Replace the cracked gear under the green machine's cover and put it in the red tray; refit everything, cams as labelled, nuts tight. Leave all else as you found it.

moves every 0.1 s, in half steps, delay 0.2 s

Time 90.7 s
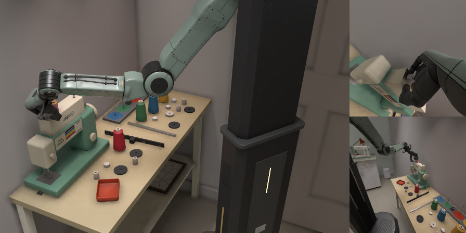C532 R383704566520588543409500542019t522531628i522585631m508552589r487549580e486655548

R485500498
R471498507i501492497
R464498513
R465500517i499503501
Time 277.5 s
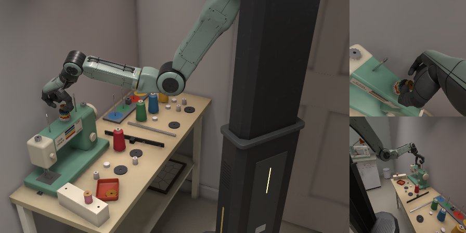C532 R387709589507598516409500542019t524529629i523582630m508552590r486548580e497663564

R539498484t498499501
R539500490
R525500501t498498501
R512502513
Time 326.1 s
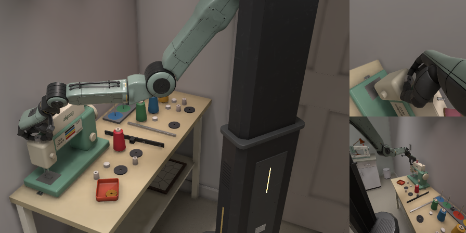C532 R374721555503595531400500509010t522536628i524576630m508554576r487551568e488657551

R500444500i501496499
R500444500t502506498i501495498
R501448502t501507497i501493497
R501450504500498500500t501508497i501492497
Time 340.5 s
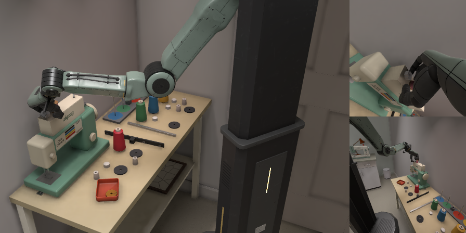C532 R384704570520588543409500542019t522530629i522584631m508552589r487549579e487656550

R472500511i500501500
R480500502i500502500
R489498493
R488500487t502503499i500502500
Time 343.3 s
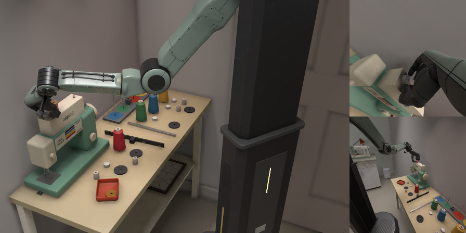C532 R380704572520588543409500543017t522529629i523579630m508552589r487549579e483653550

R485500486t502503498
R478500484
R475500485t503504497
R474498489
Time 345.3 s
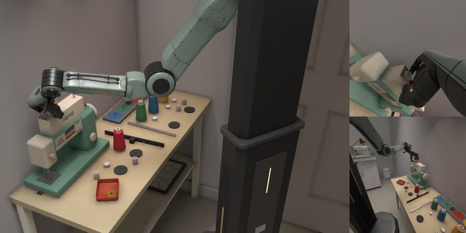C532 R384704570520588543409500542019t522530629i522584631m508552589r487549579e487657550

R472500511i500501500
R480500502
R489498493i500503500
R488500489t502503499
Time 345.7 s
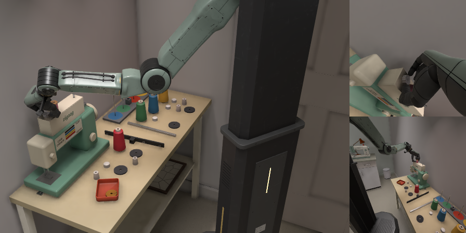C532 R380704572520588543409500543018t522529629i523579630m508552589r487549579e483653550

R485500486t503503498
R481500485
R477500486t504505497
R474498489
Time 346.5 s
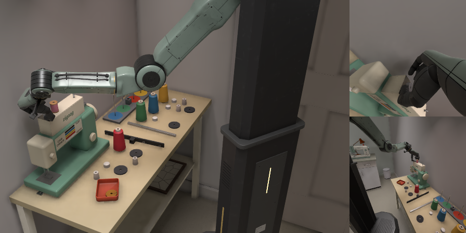C532 R376704567520588543409500542020t525528629i523582630m508552589r487549579e478649548

R540496488t499497502
R525498494
hold
R499504502t499499501
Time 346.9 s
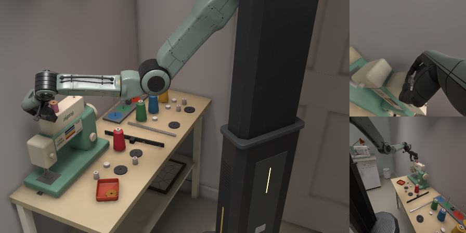C532 R382704564519588543409500542015t523533627i523582630m508552589r487549579e484654547

Ri499498500
R502498501
R506498507i500499500
R508500512i500499500
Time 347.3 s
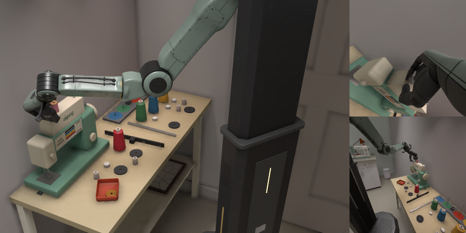C532 R382704564520588543409500542018t522531629i523582630m508552589r487549579e485654547

R508500521
R512500526
R516500525
R514500519i500496499
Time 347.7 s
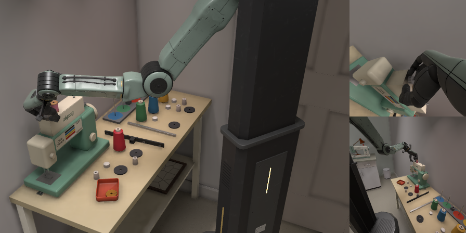C532 R382704565519588543409500542019t522530629i523584631m508552589r487549579e485655548

R512500513
R509502508i500495499
R496502507i501494499
R484500511
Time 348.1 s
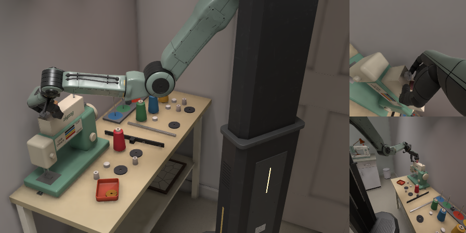C532 R384704570520588543409500542019t522530629i522585631m508552589r487549579e487656550

R476500511i500496499
R472500511i500501500
R480500502i500502500
R489498493i500503500
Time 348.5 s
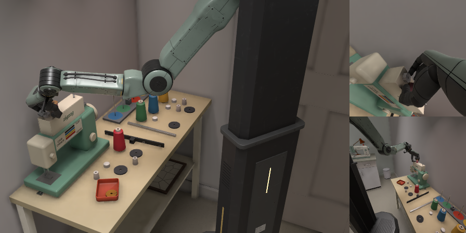C532 R382704572520588543410500543016t522530629i523579630m508552589r487549579e484654550

R488498487t502503498
R487500485
R500500485t503504497
R511498488
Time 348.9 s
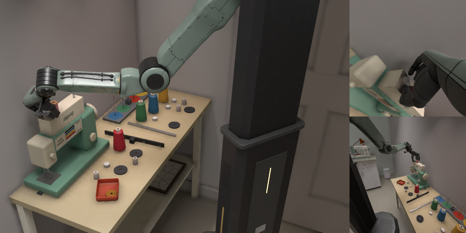C532 R380704571520588543409500542020t520528631i523582630m508552589r487549579e482652550

R511500495t502504497
Rt501501499
Rt500499501
hold
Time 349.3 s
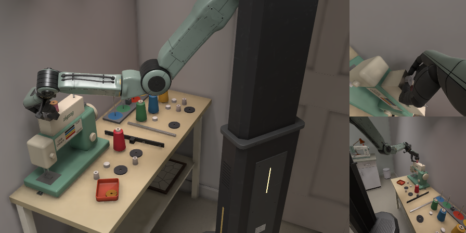C532 R381704569520588543409500542017t523531628i523582630m508552589r487549579e484654549

R501500502t499498501
hold
R505500496
R514500490
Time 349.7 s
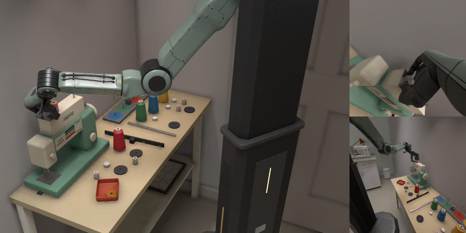C532 R381704569520588543409500542017t523531628i523582630m508552589r487549579e484654549

R515500494
R512500505
R510500512
R510500512i500497499
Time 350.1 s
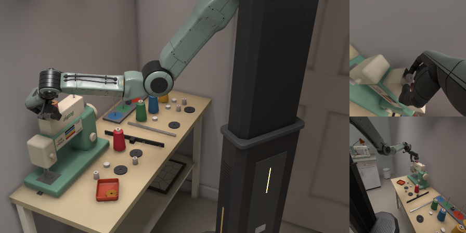C532 R383704568520588543409500542019t523530628i523584631m508552589r487549579e486655549

R503500511i500496499
R493500512
R483500511i500496500
R476500509i500499500
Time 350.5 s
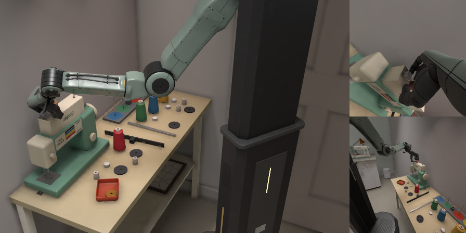C532 R384704571520588543409500542019t522530628i523584630m508552589r487549579e487656550

R478500504i500501500
R489500497t500501500
R491498490
R490500486
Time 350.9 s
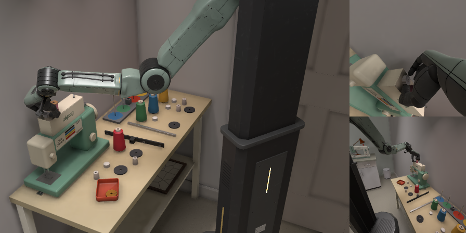C532 R380705572520588543409500542019t522529629i523581630m508552589r487549579e483653550

R485500486t502503499
R481500485
R480500487t502504498
R479500492
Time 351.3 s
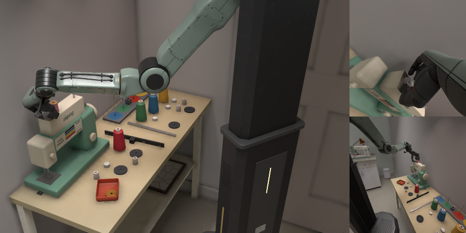C532 R379704570520588543409500542020t521528630i523582630m508552589r487549579e482652549

R487500491t502506497
R504502486t501507497
R521500485t500504498
R534498490t499499500
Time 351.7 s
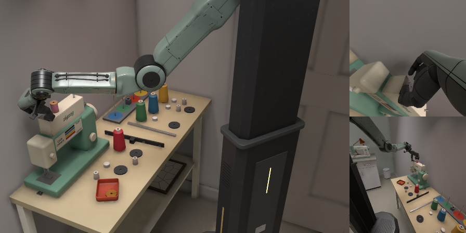C532 R377704567520588543409500542018t523529629i523582630m508552589r487549579e479650548

R532498497t499497501
R518500505
R506500515
R506502519
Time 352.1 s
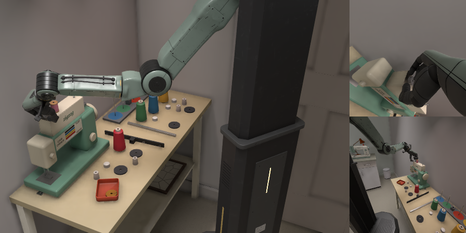C532 R382704565519588543409499542016t523532628i523583630m508552589r487549579e484654547

R510502520
R514500519t499500500
R513500517i499497500
R511502516i500496500
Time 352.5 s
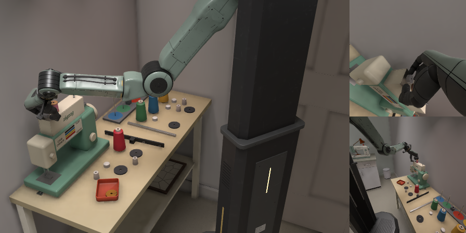C532 R383704568520588543409500542018t523531628i523584630m508552589r487549579e486655549

R503502511i500495500
R492502509
R482500510i500496499
R476498509
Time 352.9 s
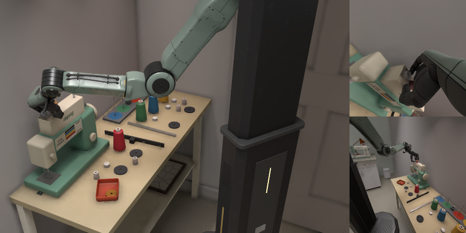C532 R384704571520588543409500542018t522531628i522584631m508552589r487549579e487656550

R478500504i500501500
R489500497
R491498490t501501500i499502500
R488500487i500502500
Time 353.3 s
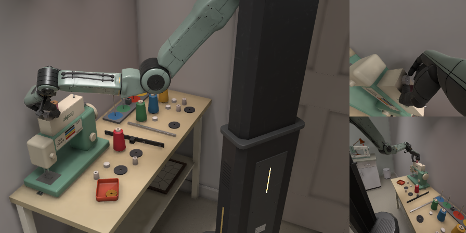C532 R380704572520588543409500542017t521529629i523579630m508552589r487549579e483653550

R485500484t503502499
R481500485
R480500487t503503498
R479500492t502504498
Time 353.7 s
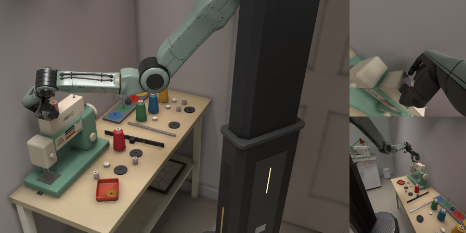C532 R379704570520588543409500542020t521528630i523582630m508552589r487549579e482652549

R486500489t502505497
R504502486t500506497
R523500485t499502499
R534498490t498499501
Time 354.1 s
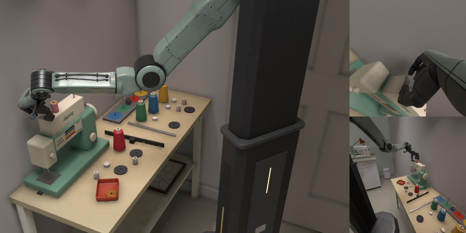C532 R376704567520588543409500542018t524530629i523582630m508552589r487549579e479649548

R532498497
R519500507
R506500513
R506504519i500497500
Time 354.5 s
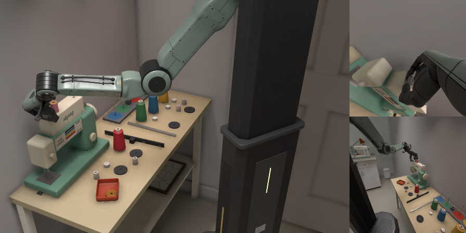C532 R382704565520588543409500542017t523531629i523583631m508552589r487549579e484654547

R510502518
R514500519i500497500
R513500517
R511502516i500496499
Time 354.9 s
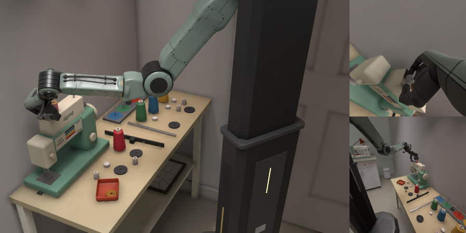C532 R383704568520588543409500542018t522531629i523584631m508552589r487549579e486655549

R503502511i500495498
R492500509
R481500508
R476498509
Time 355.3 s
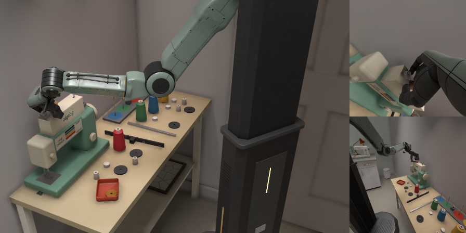C532 R384704571520588543409500542018t522531629i523583631m508552589r487549579e487656550

R479498506i500501501
R489500497i500502501
R491500490
R490500486
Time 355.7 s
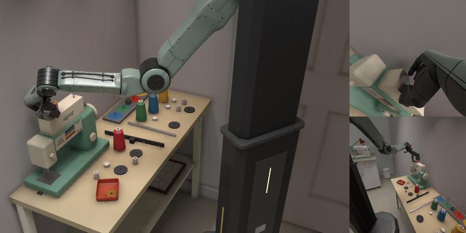C532 R380704572520588543409500542018t522529629i523580630m508552589r487549579e483653550

R494500487t502502498
R507500489t503503498
R512500492t503503498
hold
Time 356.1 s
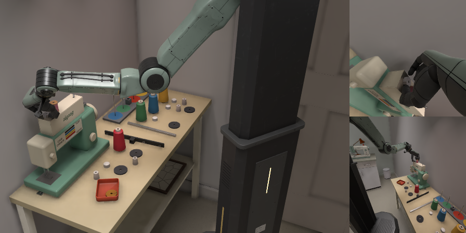C532 R380704570520588543409500542019t521529630i523582631m508552589r487549579e482653549

Rt499500500
hold
Rt499499501
hold
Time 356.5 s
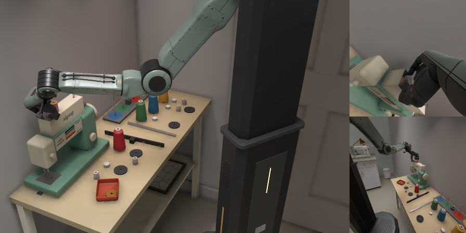C532 R381704569520588543409500542016t523532628i523582631m508552589r487549579e484654549

Rt500499500
R500500500
hold
hold
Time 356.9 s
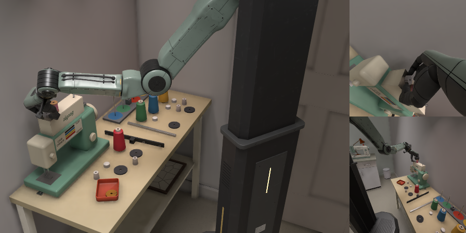C532 R381704569520588543409500542017t522531629i523582631m508552589r487549579e484654549

R501502502483486505500
R501502504468470512500
R506502505474456510500
R505502503489444503500
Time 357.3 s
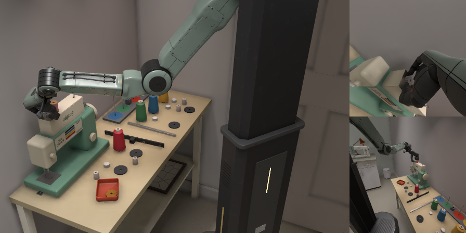C532 R381705569517591539408501538017t522531628i523582630m508552589r487549579e486656551

R500502500498438501500
R498502499500440500500
R500500500500458500500t500504500i500496500
R501500502498482501500t500507500i500495500
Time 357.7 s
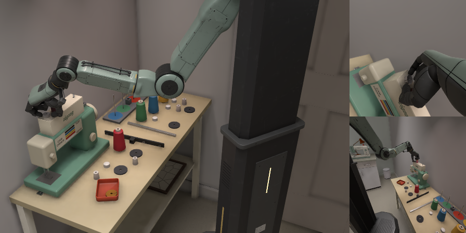C532 R381705569500595531400500499017t522531628i523582630m508552589r487549579e496662558

Rt500510500
Rt500501500i501495500
R500500500500500500500t500496500i501495500
Rt500502497i501494497m500500499r500500499
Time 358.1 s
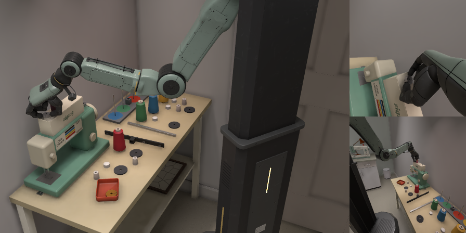C532 R380705569493595530402500480010t522535629i523578630m508552589r487549579e498663560

Rt502514493i503486492m500500497r500500497
Rt503524488i505479486m500500496r500500496
R502500501500510500500t503524489i505478487m500500496
R502500499500528500500t502525488i505475486m500500496r500500497
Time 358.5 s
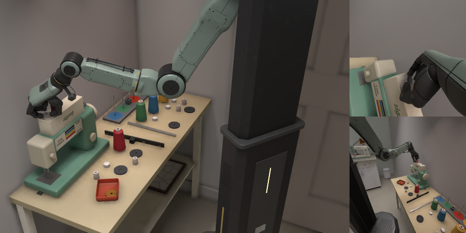C532 R380705569494595530402500480009t522535628i524575630m508552588r487549578e497663560

R502500499500538500500m500500496r500500497
R500500500500540500500m500500496r500500497
R502502499499540498500t503525487i505475484m500500496r500501497
R502502499501540498500i505475485m500500496r500501497
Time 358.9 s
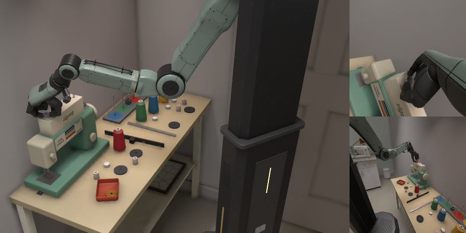C532 R380705569499595531400499497008t523536628i524575631m508552583r487549574e496663558

R502502499501540498500t503524487i505476485m500500496r500501497
R500500500502540499500
R500500500500540500500t502523488i505476486m500501498r500501497
R500500500500540500500
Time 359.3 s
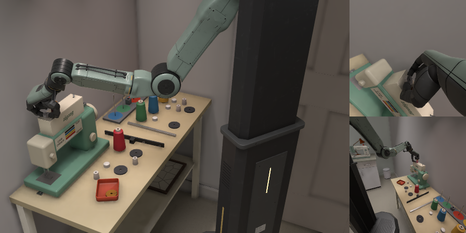C532 R381705569508595530404500528008t523536628i524575631m508552578r487550570e491660555

R500500500499540498500i505477486m500502499r500501498
R500500500499540498500t503522489r500501499
R500502500500540500500
R500500500500540500500i505478487
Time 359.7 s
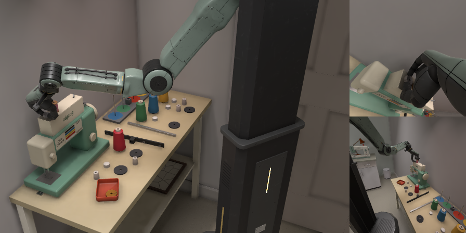C532 R381705569517595526417500556009t522536628i524575631m508554576r487551567e484654551

R500500500499540498500
R500500500499540498500
R502500499499528498500
R502500499499512498500
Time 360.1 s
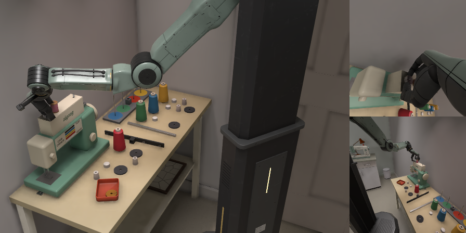C532 R381705569524595520438499578009t521536628i524575631m508554575r487551567e475646549

hold
hold
R502500499498502499500t503516493i503484492
R500500500498504499500t501505498i501495498
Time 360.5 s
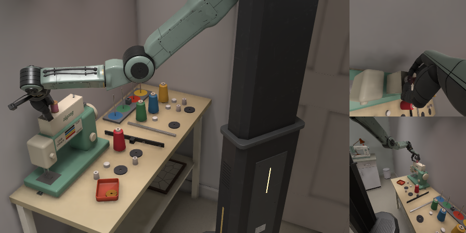C532 R381705569526595517448499585009t521536628i524575631m508554575r487551567e471641548

Rt500499500i500501500
R500500500500504500500
Rt500499500i500501500
Rt500499500i500501500
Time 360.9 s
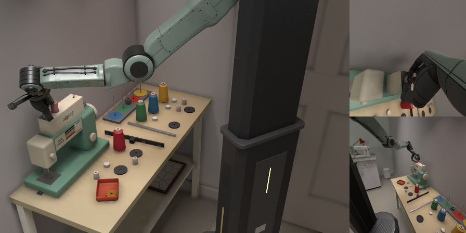C532 R382705568526595516449500586010t521536629i524575631m508554575r487551567e470641548

Rt500496499i499503500
Rt501494500i499507500m500499505r500498504
Rt502494500i499507500m500499507r500497507
Rt501498500i499506500m500500507r500498509
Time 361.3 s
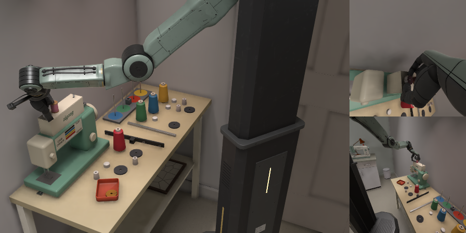C532 R382705568527595516450500587013t521534629i523577630m508554575r487551567e470640548

R500500500500488500500t501501500m500500507r500499508
R500500500500472500500t500502500i500499500m500499506r500500507
R502502501500458500500m500499505
R502500501500446500500i500497500m500499504r500500504
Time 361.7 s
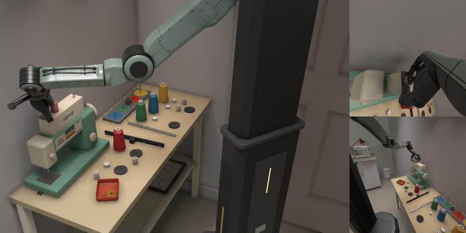C532 R381705568526595517447500585021t522529628i522585630m508554583r487549576e471642548

R502500501500440500500r500500502
R502502501500436500500i500499500r500500499
R500502500500436500500
R500500500498436501500
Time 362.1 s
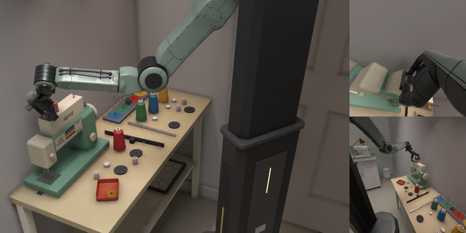C532 R381705569518595526419500558018t522530629i523582630m508552589r487548581e483653551

R501500502498436501500
R501500502498438501500
R500500500498454501500t500503500i500497500
R500502500500478500500t500507500i500495500
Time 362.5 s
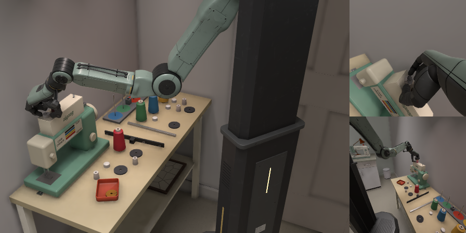C532 R381705569504595531401500512018t522530629i523582630m508552590r487548580e494661556

Rt500510500
Rt500503500i500495500
R500500500t501496500i501495500
Rt501501498i501495498m500500499
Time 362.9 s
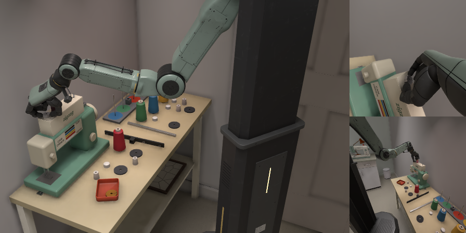C532 R380705569497595532400500490011t522535629i523578630m508552590r487548580e497663559

Rt502512494i503487493m500500497r500500497
Rt502522490i504480488m500499496r500500496
R502500499500510500500t502518492i503484491m500500496
R502500499500526500500t501515494i502485493m500500496r500500497
